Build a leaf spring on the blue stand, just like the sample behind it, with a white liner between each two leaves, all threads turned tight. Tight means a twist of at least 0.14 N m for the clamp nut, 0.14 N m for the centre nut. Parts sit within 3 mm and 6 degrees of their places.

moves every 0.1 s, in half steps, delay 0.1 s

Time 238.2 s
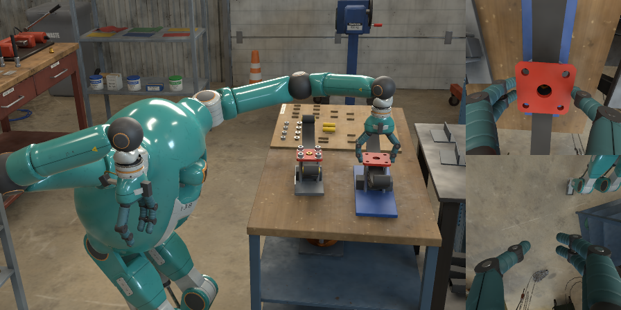C525 R443668509500600500541500591040t500471645i512528646m488528646e375636521 L609693653498600501599503484080t500550645i512453646m488453646e554647699

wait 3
L500498502
L500498506
L500498508
L500498506
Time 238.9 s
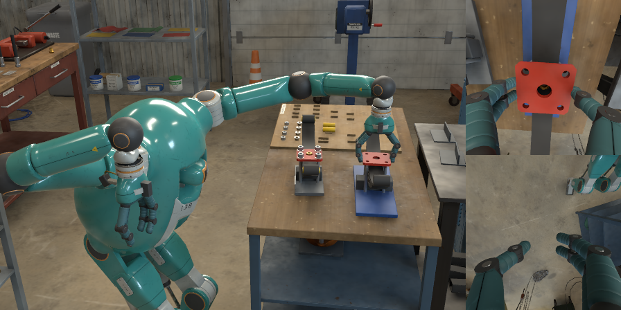C525 R443668509500600500541500591040t500471645i512528646m488528646e375636521 L609693654498600501599503484080t500550645i512453646m488453646e554647700

L500502504
L500506500
L500506500
L500506500
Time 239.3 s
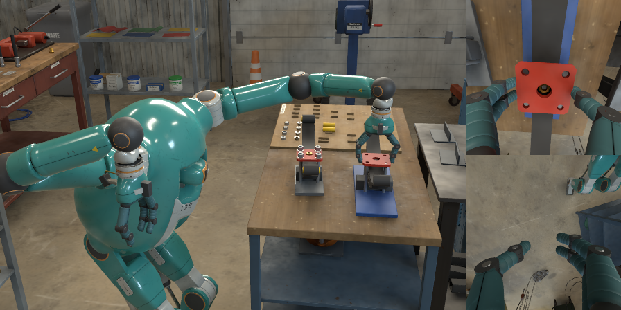C525 R443668509500600500541500591040t500471645i512528646m488528646e375636521 L609695655497600501599503484080t500550645i512453646m488453646e554647700

L500506500
L500506500
L498506500
L498506500
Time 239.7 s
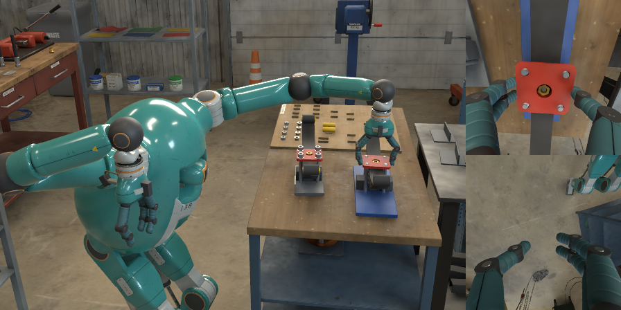C525 R443668509500600500541500591040t500471645i512528646m488528646e375636521 L609696655497600501599503484080t500550645i512453646m488453646e554648700

L500506500
L500506500
hold
hold
